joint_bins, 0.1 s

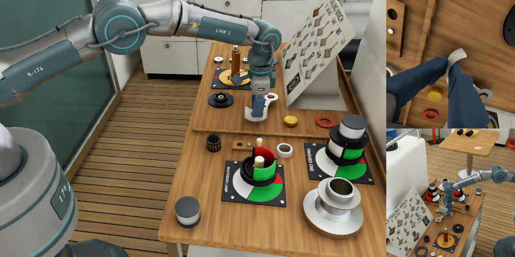R joints -8 67 45 0 68 24, 777 110 37, 0 -1 -100, 27 96 -1, 7. Torso joints 182. Camera 473 -624 634, 10 76 -64, 98 -19 -7

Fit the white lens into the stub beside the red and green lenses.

129 112 151 127 111 134 0 128
